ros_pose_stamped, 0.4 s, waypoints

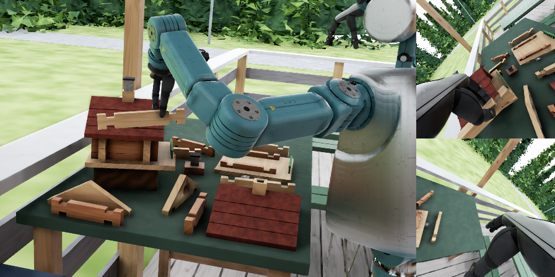R 491 -241 412, 0 0 -100, 100 0 0, 96, tips 15 -12 123, 21 106 124, 4 106 125. L 384 512 246, 0 1 -100, -93 37 0, 13, tips 15 -32 124, 21 -60 125, 4 -61 125. Base. Camera -606 1085 497, 78 -57 -27, -57 -82 8
right_pose: {position: {x: 0.4907, y: -0.2407, z: 0.4122}, orientation: {x: -0.707, y: -0.707, z: -0.001, w: 0.001}}
right_gripper: {position: 0.0960}
right_thumb: {thumb_x: 0.0150, thumb_y: -0.0120, thumb_z: 0.1231}
right_index: {index_x: 0.0212, index_y: 0.1056, index_z: 0.1243}
right_middle: {middle_x: 0.0040, middle_y: 0.1063, middle_z: 0.1253}
left_pose: {position: {x: 0.3841, y: 0.5125, z: 0.2456}, orientation: {x: -0.561, y: 0.828, z: 0.004, w: 0.005}}
left_gripper: {position: 0.0134}
left_thumb: {thumb_x: 0.0153, thumb_y: -0.0324, thumb_z: 0.1240}
left_index: {index_x: 0.0208, index_y: -0.0604, index_z: 0.1251}
left_middle: {middle_x: 0.0042, middle_y: -0.0610, middle_z: 0.1252}
base: {forward: 0.0000, left: 0.0000, turn_left: 0.000}

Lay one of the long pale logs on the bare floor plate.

right_pose: {position: {x: 0.4906, y: -0.2406, z: 0.4125}, orientation: {x: -0.707, y: -0.707, z: -0.001, w: 0.000}}
left_pose: {position: {x: 0.3900, y: 0.3955, z: 0.2739}, orientation: {x: -0.732, y: 0.681, z: 0.001, w: 0.001}}
left_gripper: {position: 0.0000}
left_thumb: {thumb_x: 0.0163, thumb_y: -0.0440, thumb_z: 0.1207}
left_index: {index_x: 0.0204, index_y: -0.0526, index_z: 0.1225}
left_middle: {middle_x: 0.0043, middle_y: -0.0572, middle_z: 0.1237}
